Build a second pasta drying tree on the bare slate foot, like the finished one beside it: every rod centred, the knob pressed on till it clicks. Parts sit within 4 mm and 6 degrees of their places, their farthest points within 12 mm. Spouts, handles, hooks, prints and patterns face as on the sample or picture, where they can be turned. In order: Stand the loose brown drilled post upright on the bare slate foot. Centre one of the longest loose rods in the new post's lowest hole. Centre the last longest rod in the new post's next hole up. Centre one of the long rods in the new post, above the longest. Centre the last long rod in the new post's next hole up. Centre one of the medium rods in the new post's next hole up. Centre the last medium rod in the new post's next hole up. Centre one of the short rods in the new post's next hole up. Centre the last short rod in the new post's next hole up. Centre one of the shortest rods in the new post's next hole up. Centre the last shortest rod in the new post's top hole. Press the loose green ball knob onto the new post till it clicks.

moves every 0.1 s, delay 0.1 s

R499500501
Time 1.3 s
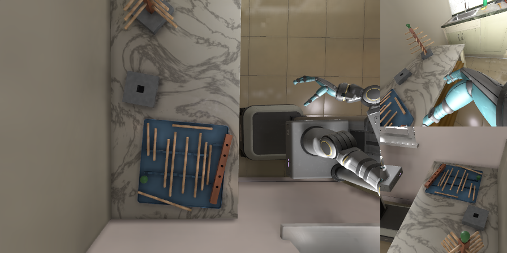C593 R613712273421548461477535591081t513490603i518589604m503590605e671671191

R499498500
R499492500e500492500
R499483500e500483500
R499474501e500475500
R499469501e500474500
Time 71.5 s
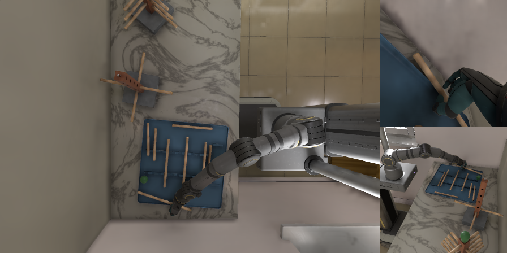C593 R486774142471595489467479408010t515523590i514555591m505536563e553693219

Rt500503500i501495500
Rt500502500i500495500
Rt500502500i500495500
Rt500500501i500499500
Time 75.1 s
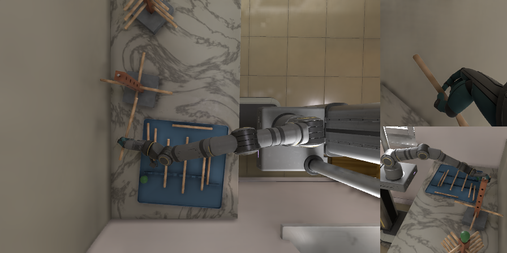C593 R436742228444575534423437513002t515528591i515547592m505537553e552689230

R502499508
hold
hold
hold
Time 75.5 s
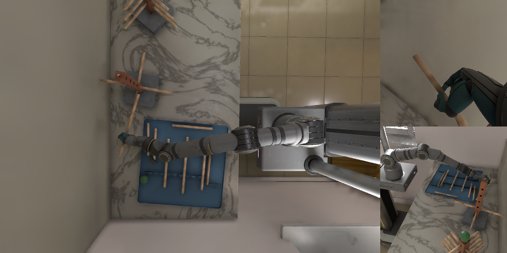C593 R437742231444575535424436514002t515528591i515547592m505537553e552688231

R500500502499498500500
R500500503498496500500
R501500505498494501500
R501500504498493501500
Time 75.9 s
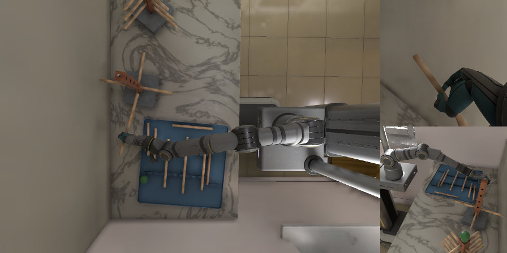C593 R437742232443575532424436513002t515528591i515547592m505537553e552687231

R501499505498493500500
R501499505498493500500
R501500505
R501500505
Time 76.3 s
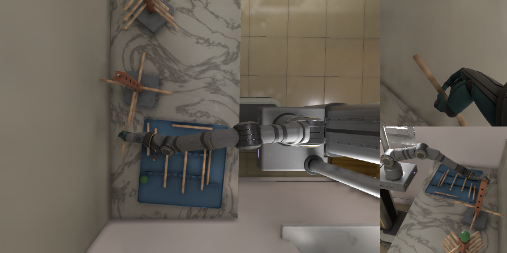C593 R437742233440576526423436508002t515528591i515547592m505537553e553685234

R501499505
R501499505
R501499505
R501500505
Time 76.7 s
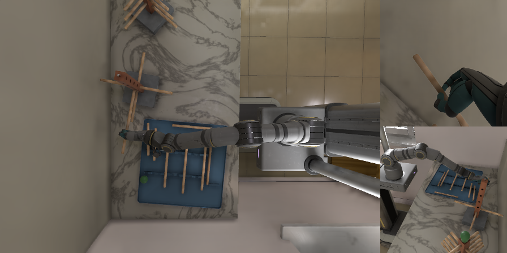C593 R437742235439576525423436507002t515528591i515547592m505537553e553684236

R501500506
R501500506
hold
hold
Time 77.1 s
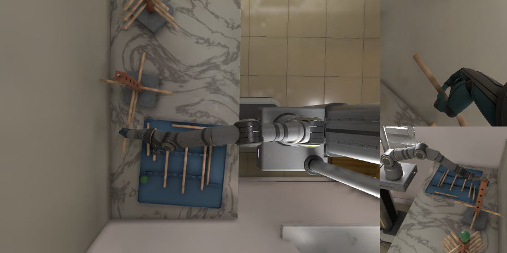C593 R437742236439576525423436507002t515528591i515547592m505537553e553684236

hold
hold
R503499513
R506499526
R509499541
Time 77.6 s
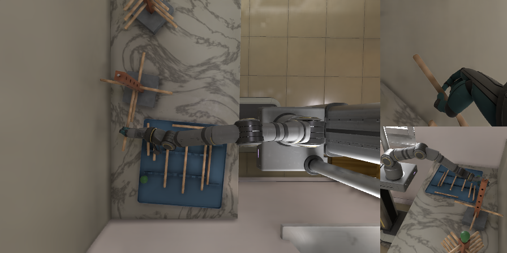C593 R438742239439575525423436507002t515528591i515547592m505537553e554683237

R510500549
R511500554
R511500555500499500500
R510499550
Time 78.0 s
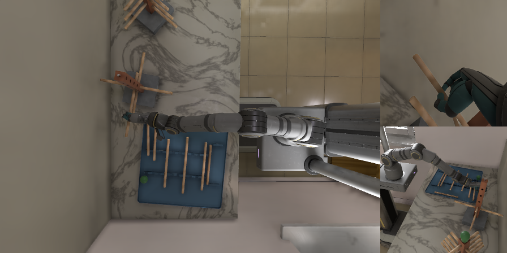C593 R441742255439575525423436507002t515528591i515547592m505537553e555680245

R509500542t501518488
R507500533
R505500525
R503499518
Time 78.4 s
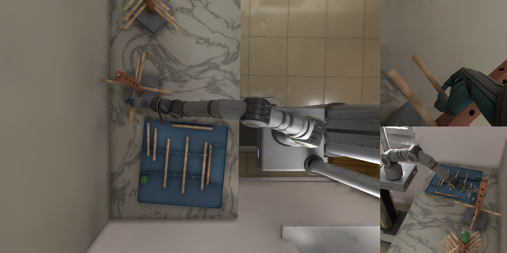C593 R444743269439576524423436507001t515528590i515547592m505537553e558679254

R503499513
R502499507
hold
hold
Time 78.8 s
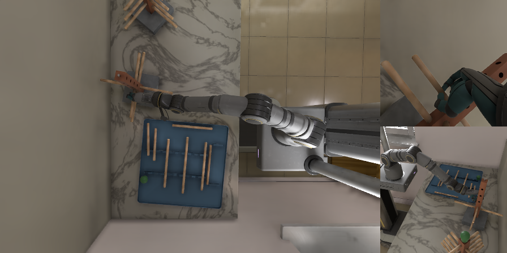C593 R445743273439576524423436507001t515528590i515547592m505537553e559679256

hold
Rt500510495i502491494
Rt500500499i500499500
Rt500499500i500501500
Rt500498500i500502500
Rt500498500i500502500
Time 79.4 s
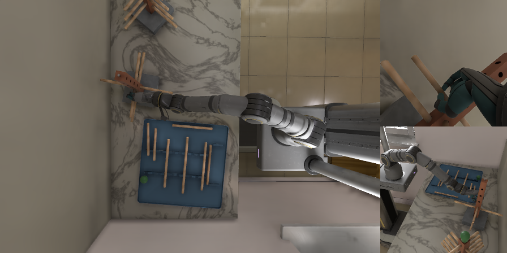C593 R445742273439575524423436507002t515528590i515547592m505537553e559679257

Rt500497500i500503500
Rt500495500i499507499m500499503
Rt500497500i499506499m500500505
Rt500499500m500500506
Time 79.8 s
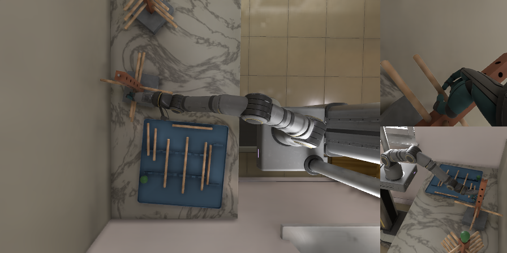C593 R445742273439575524423436507008t515524590i515552592m505537554e559679257

Ri500501500m500500505
R505494497m500500504
R514485490499500499500m500500503e511479500
R522475479497499498500m500500502
